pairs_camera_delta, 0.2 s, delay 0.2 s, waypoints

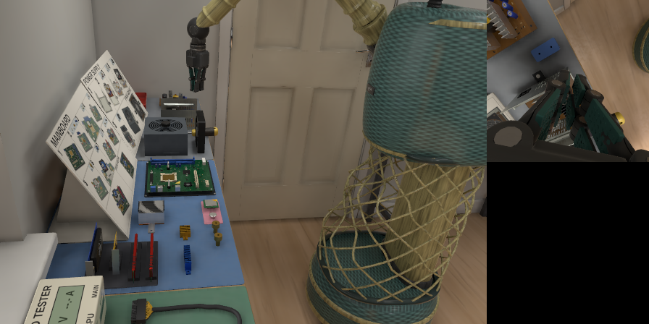R -191 -311 1688, -7 89 45, 81 31 -49, 8. Base. Camera 638, 7 -89 -45

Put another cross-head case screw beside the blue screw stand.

position x=-10 y=-23 z=+40 rotation rx=+0.3 ry=-0.1 rz=+0.2 grip=-8 | base forward=+0 left=+0 turn_left=+0.0
